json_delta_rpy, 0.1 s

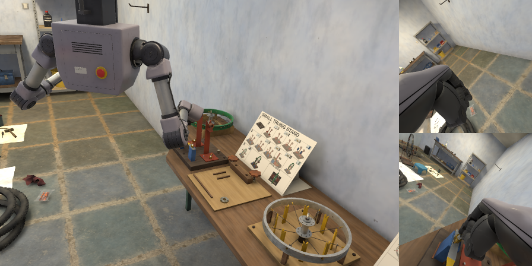R 398 -254 128, 16 13 -98, 78 59 21, 0, tips 21 44 80, 20 45 124, 5 44 74, -11 40 66, -27 38 59. L 439 420 282, 0 0 -100, -93 -37 0, 0, tips 21 -44 81, 20 -47 125, 5 -44 74, -11 -40 66, -27 -38 60. Base. Camera -1147 -645 871, 89 16 -42, 21 -98 6

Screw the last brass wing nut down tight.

{"right": {"position": {"x": -1.5, "y": -7.0, "z": 0.1}}}
